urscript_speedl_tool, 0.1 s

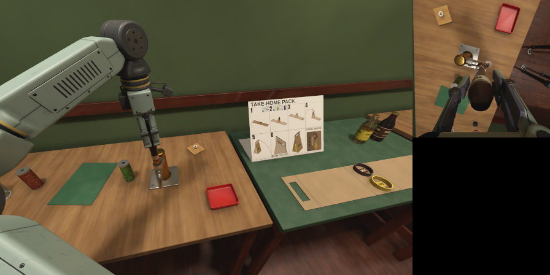R -169 279 385, 0 100 0, 43 0 -90, 46. Base. Camera 1363, 0 60 80, 100 0 0

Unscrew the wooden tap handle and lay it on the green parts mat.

speedl(in_tool([0.000, 0.000, 0.000, 0.00, 0.01, 2.02]), a=5)
rq_move(157)
set_base([0.000, 0.000, 0.00])
